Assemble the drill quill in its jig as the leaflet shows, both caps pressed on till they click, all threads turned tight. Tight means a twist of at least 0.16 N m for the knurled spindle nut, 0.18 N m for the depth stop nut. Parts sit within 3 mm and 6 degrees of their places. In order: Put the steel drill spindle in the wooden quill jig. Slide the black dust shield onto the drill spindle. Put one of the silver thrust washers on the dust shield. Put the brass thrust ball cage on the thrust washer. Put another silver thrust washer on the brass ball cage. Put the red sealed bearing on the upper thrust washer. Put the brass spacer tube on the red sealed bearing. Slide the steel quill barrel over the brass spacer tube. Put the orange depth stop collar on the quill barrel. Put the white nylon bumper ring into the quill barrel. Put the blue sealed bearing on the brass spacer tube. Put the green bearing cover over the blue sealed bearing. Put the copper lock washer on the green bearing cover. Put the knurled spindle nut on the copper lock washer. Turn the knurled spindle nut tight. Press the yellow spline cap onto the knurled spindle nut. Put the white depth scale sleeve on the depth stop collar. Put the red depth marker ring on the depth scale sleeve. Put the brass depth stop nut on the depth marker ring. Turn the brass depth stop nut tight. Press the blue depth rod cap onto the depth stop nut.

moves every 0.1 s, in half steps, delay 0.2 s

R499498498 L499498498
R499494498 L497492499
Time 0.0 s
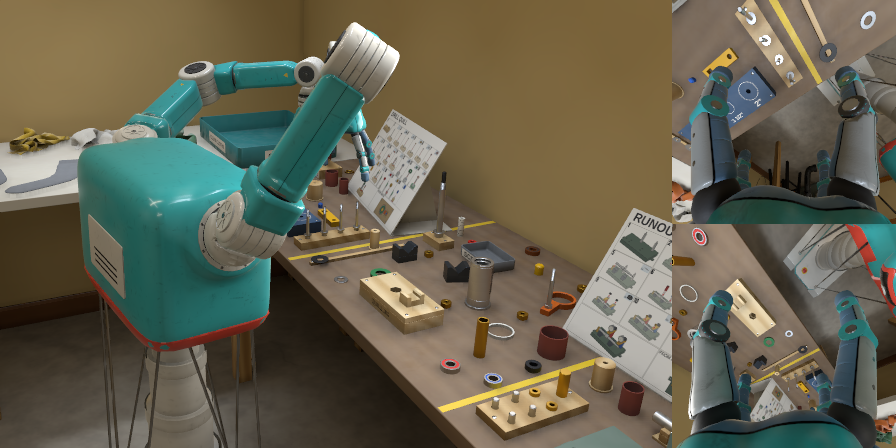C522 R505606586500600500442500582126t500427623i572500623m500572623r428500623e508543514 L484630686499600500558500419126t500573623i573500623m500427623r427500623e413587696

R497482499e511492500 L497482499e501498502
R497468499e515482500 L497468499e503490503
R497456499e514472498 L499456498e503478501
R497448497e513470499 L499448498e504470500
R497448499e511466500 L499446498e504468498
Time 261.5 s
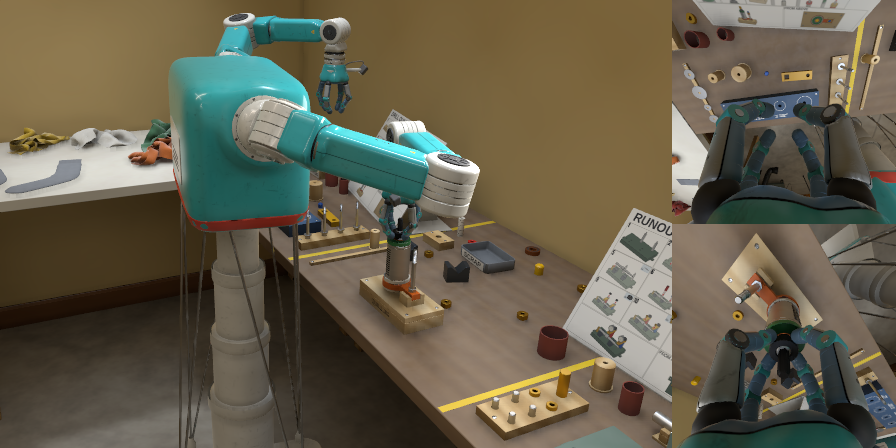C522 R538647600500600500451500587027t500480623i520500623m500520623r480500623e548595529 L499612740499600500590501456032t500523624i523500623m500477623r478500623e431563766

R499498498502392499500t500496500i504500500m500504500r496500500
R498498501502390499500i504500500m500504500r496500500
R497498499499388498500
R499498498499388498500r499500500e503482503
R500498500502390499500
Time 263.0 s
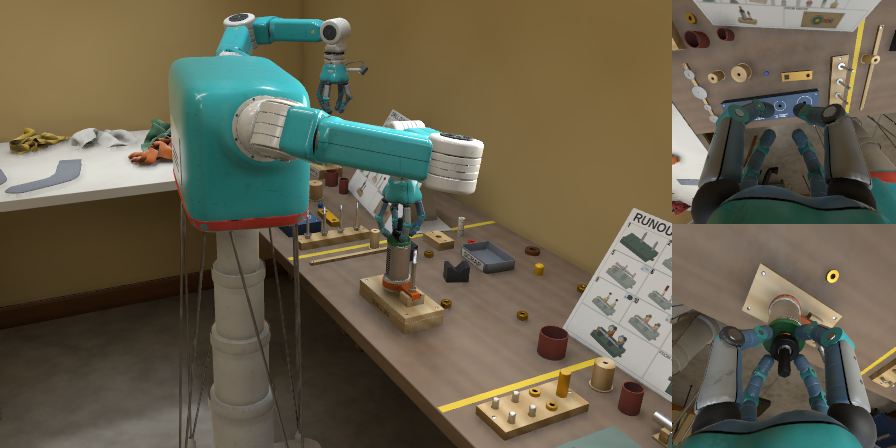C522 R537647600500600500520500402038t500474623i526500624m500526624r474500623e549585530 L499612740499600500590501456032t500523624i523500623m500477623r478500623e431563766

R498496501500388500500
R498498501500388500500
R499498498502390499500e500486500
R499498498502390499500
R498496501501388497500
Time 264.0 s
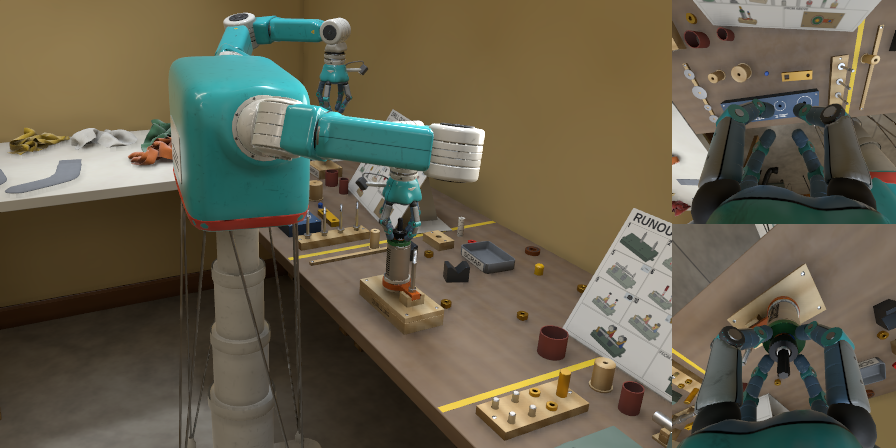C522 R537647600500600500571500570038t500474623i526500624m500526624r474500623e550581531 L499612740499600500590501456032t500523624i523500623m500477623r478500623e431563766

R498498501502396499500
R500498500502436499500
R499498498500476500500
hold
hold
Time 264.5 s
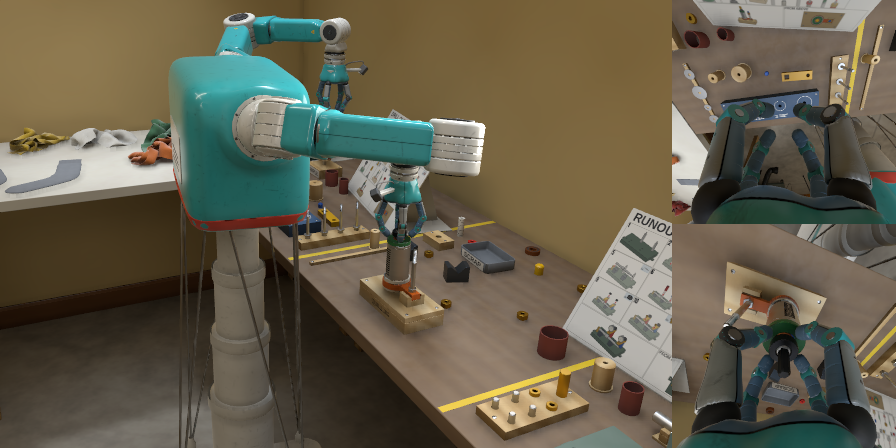C522 R538647600500600500499500600038t500474623i526500624m500526624r474500623e550578531 L499612740499600500590501456032t500523624i523500623m500477623r478500623e431563766

R498498501500506500500t500505500i495500500m500495500r505500500
R498498501500518500500t500506500i494500500m500494500
R498498501500554500500t500506500i494500500m500494500r506500500
R497498499500590500500t500506500i494500500m500494500r506500500
R497498499500608500500t500503499i497500499m500497499r503500499
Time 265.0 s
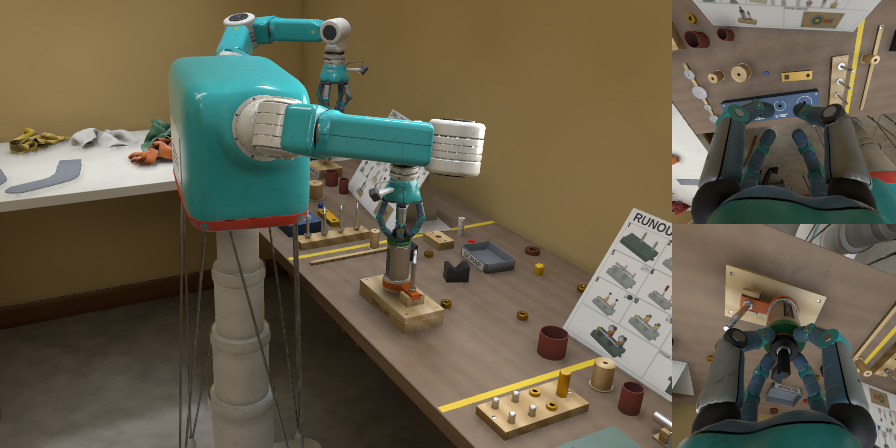C522 R538647600500600500504500600032t500478623i523500624m500523624r477500623e550579531 L499612740499600500590501456032t500523624i523500623m500477623r478500623e431563766

R499496498498612501500t500506497i492500496m500491496r509500496
R500498500498612501500t500510495i486500493m500484492r515500493e501504502
R500498500500612500500t500512494i483500491m500481490r517500491
R497496499500612500500m500482491
R499496498500612500500i484500492r516500492
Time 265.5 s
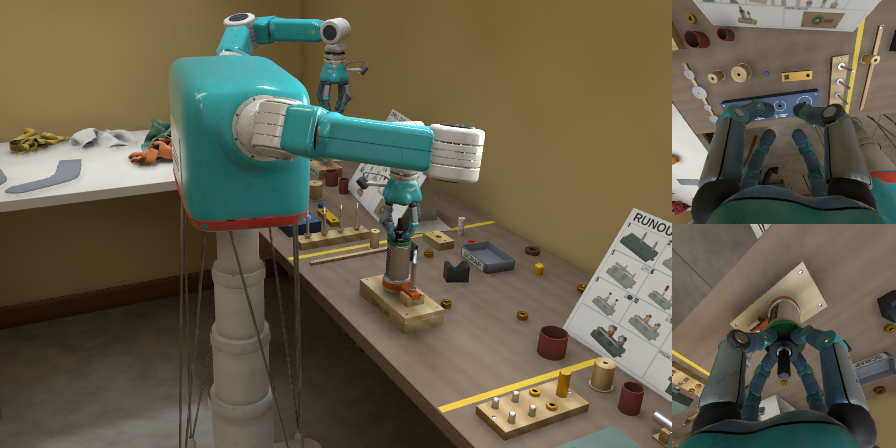C522 R538647600500600500588500548026t500481623i519500623m500520623r480500623e550581531 L499612740499600500590501456032t500523624i523500623m500477623r478500623e431563766

R499496498500612500500m500483492
R497496499500612500500
R497496499500612500500e500502500
R497496499499612503500
R497494499499610503500
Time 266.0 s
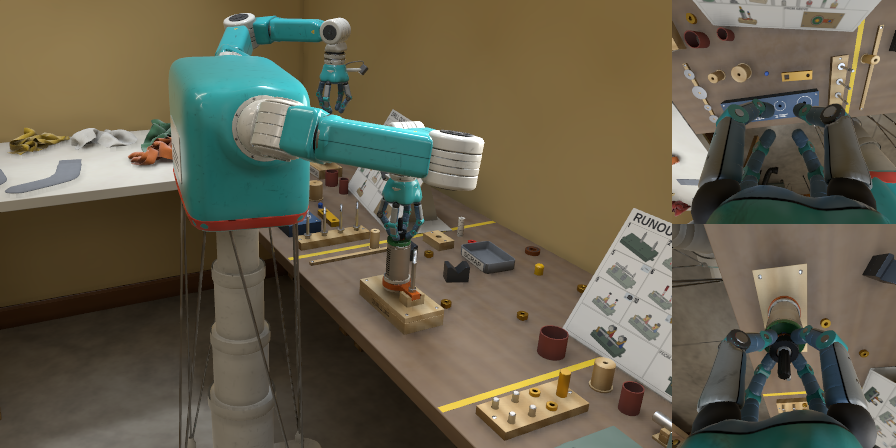C522 R538648600500600500586500449026t500481623i519500623m500520623r480500623e549584530 L499612740499600500590501456032t500523624i523500623m500477623r478500623e431563766

R497496499500612500500
R497496499500612500500
R497494499500612500500
R497496499498612501500
R497496499500612500500
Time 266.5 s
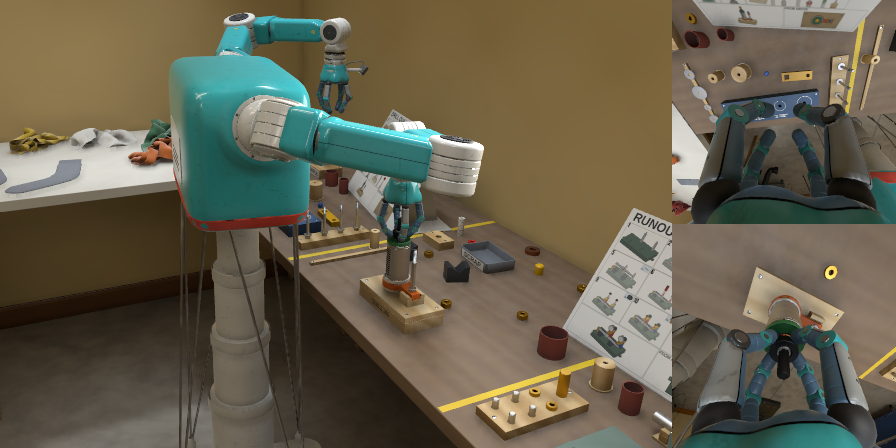C522 R538648600500600500501500400026t500481623i519500623m500520623r480500623e549586530 L499612740499600500590501456032t500523624i523500623m500477623r478500623e431563766

R497494499500610500500e499506498
R497494499501610502500
R498496501501612502500
R497496499498612501500
R496494500498610501500
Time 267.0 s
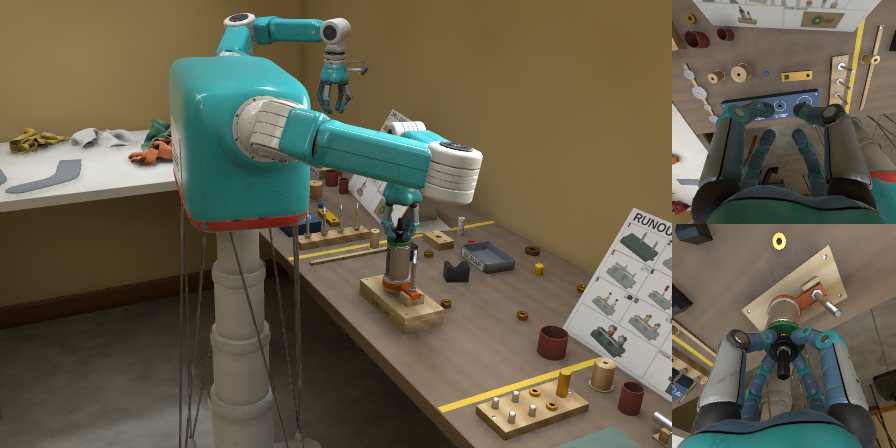C522 R538648600500600500415500447026t500481623i519500623m500520623r480500623e549589529 L499612740499600500590501456032t500523624i523500623m500477623r478500623e431563766

R498494501500612500500e498508501
R498496501500612500500
R498496501500612500500
R498494501501612502500
R498494501501604502500
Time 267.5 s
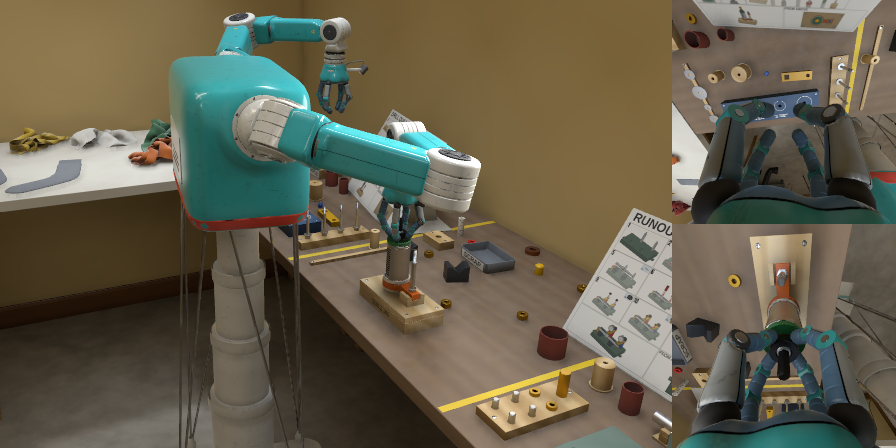C522 R538648600500600500411500545026t500481623i519500623m500520623r480500623e548592529 L499612740499600500590501456032t500523624i523500623m500477623r478500623e431563766

R498494501500566500500
hold
R498494501500504500500
hold
Rt500509496i488501495m500487494r512501495
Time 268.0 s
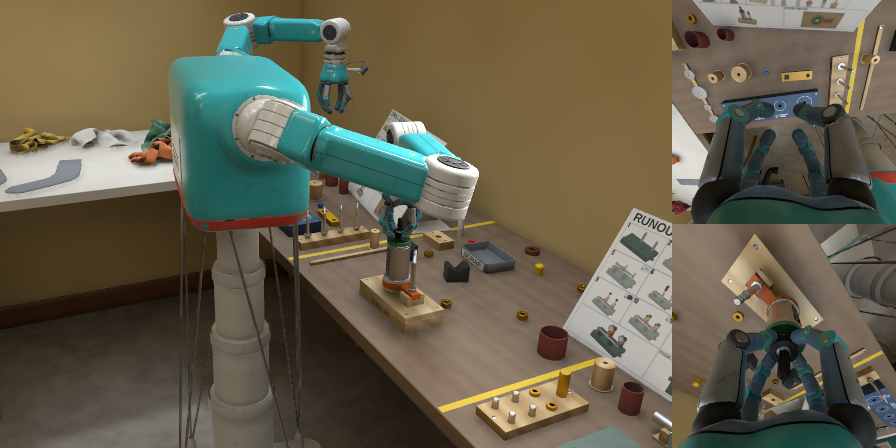C522 R538648600500600500452500588026t500481623i519500623m500520623r480500623e547596529 L499612740499600500590501456032t500523624i523500623m500477623r478500623e431563766

R498494501500494500500t500503499i496500499m500495499r504500499e503492501
R498494501500482500500t500499500i501500500m500501500r499500500e503490501
R498496501502446499500t500498500i502500500m500502500r498500500
R497496499502410499500t500497499i503500499m500503499r497500499
R499498498499392498500t500497499i503500499m500504499r496500499
R500498500499390498500t500496500i504500500m500504500r496500500
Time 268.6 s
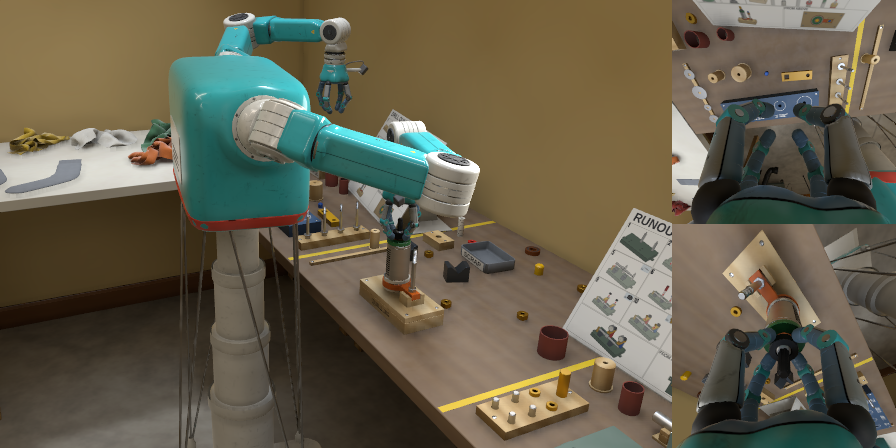C522 R538647600500600500444500583029t500479624i521500624m500521624r479500623e548594529 L499612740499600500590501456032t500523624i523500623m500477623r478500623e431563766

R498498501500390500500t500497500
R497498499500388500500e504482498
R499498498501388497500
R499498498501388497500
R497498499500390500500
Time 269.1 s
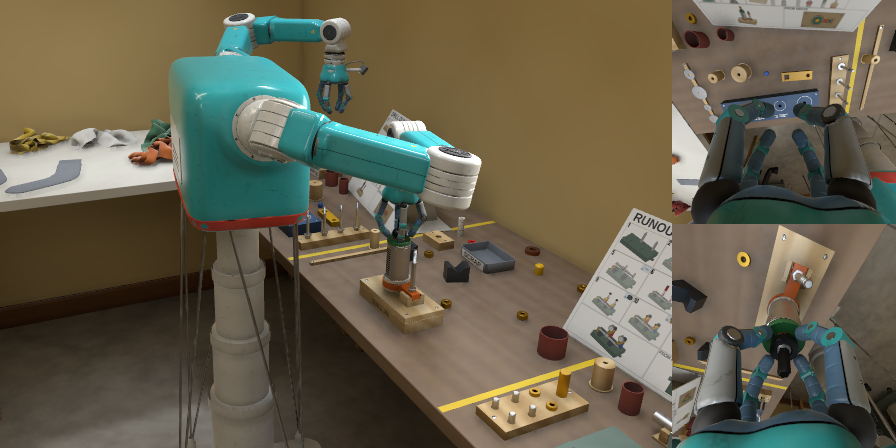C522 R537647600500600500401500488038t500474623i526500623m500526623r474500623e548591529 L499612740499600500590501456032t500523624i523500623m500477623r478500623e431563766

R497498499500390500500
R500498500502390499500
R500496500502388499500
R497496499499388498500e503482503
R497498499499388498500
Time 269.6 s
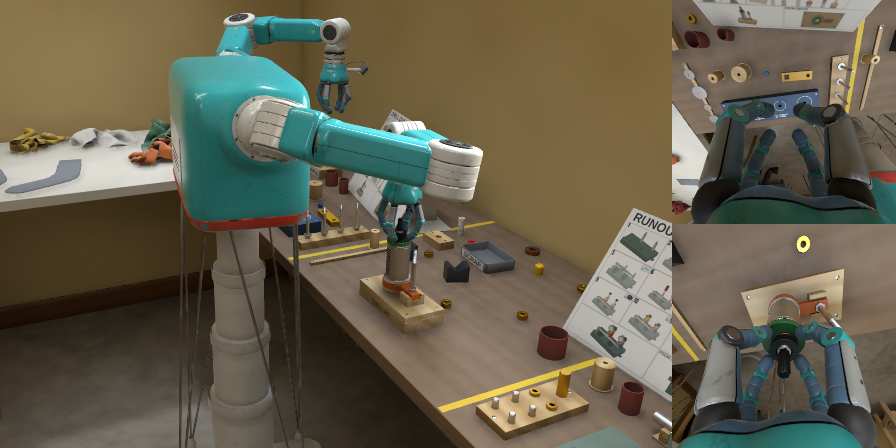C522 R538647600500600500458500409039t500474623i526500623m500526623r474500623e549588529 L499612740499600500590501456032t500523624i523500623m500477623r478500623e431563766

R498498501502388499500
R499498498500390500500
R499496498500390500500
R498498501500388500500
R498498501502388499500
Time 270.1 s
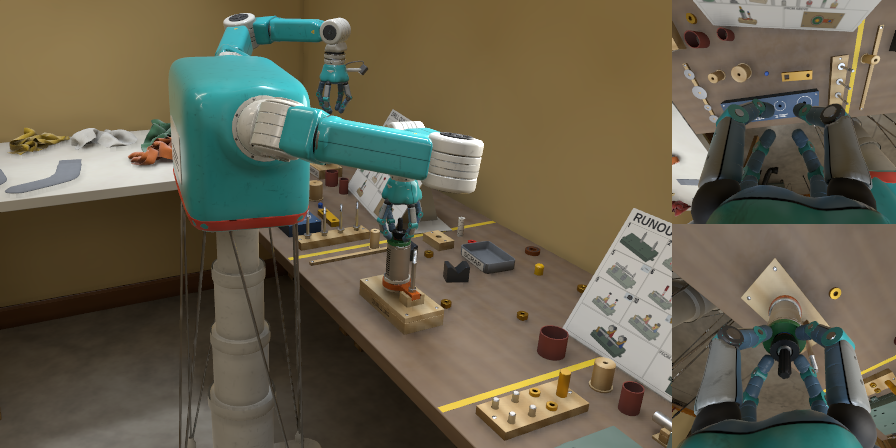C522 R537647600500600500556500417039t500474623i526500623m500526623r474500623e549585530 L499612740499600500590501456032t500523624i523500623m500477623r478500623e431563766

R499498498502390499500e500488500
R499496498502390499500
R500496500499388498500
R498498501499388498500
R498498501500388500500
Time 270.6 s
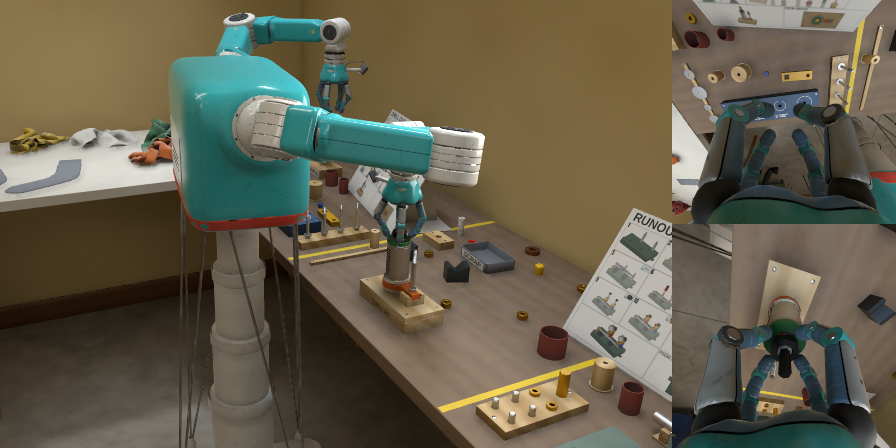C522 R538647600500600500600500505039t500474623i526500623m500526623r474500623e549582530 L499612740499600500590501456032t500523624i523500623m500477623r478500623e431563766

R497498499500388500500e502486499
R499498498502390499500
R498498501502390499500
R500498500499396498500
R499498498499434498500
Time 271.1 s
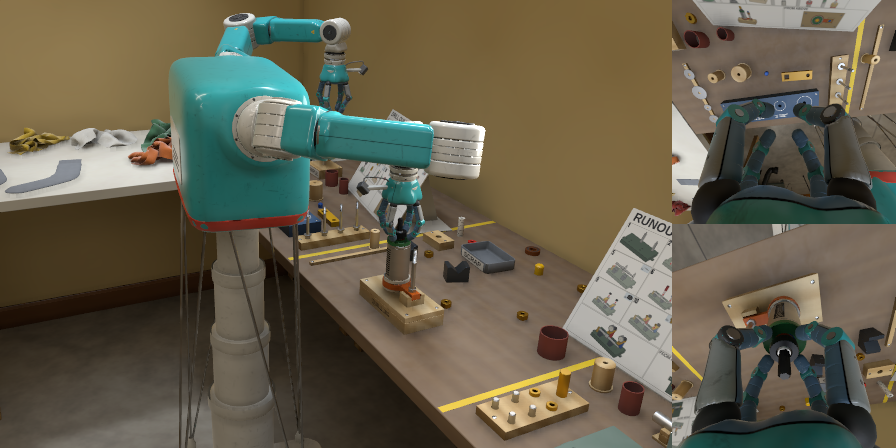C522 R537647600500600500547500588039t500474623i526500623m500526623r474500623e550579531 L499612740499600500590501456032t500523624i523500623m500477623r478500623e431563766

R497496499500476500500
hold
hold
R500498500500506500500t500504500i496500500m500495500r504500500
R500498500500518500500i495500500r505500500
